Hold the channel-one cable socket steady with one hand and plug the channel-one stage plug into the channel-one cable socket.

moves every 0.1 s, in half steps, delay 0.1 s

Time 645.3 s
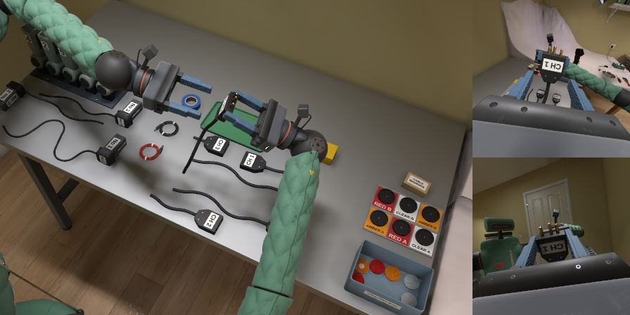C554 R504693424413456522528494596054e507753298 L491698428595517474472506404069e344698524

hold
hold
hold
hold
L499494494
hold
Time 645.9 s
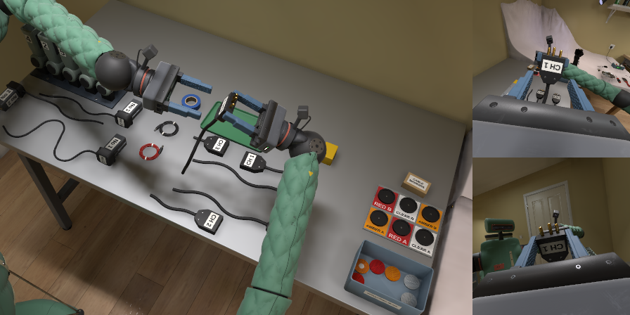C554 R504693424414454522528494596054e507754298 L491697428595516473472506404069e344698524

hold
hold
L515500494
L531504492498498498500
L546508488
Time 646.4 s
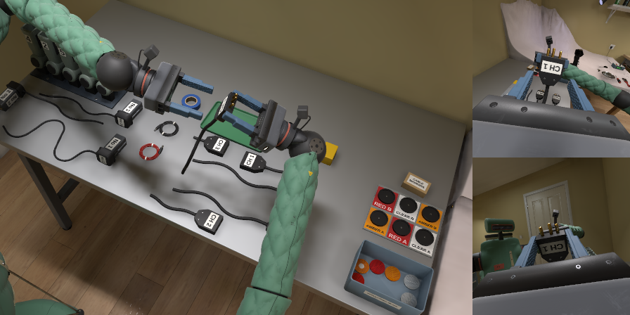C554 R504693424414454522528494596054e507754298 L493697427595516473472506404069e346698524

R501498496 L546508486498498500500
L536502486
L524500489
R496494498 L511498493
hold
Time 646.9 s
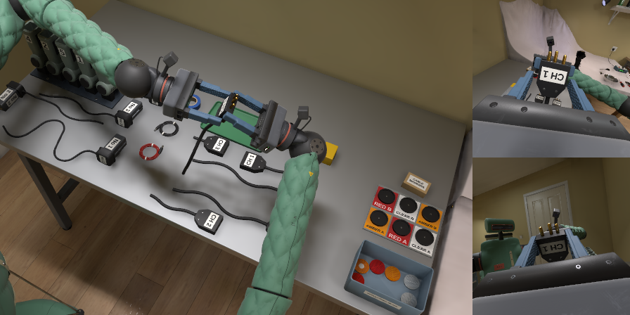C554 R504693423414454522528494596054e507754298 L503699425595516474473505404069e356700522

hold
L499496496500500500460
L499496496500500500460
L499496496500500500460
hold
L500496498500500500490
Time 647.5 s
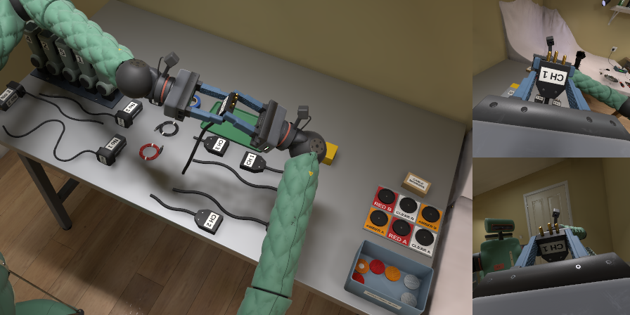C554 R504693424414454522528494596054e507754299 L503699424595516474473505404058e357700522

R499496496 L500498498500500500490
R499496496500500500515 L498498498500500500490
hold
L498496498
hold
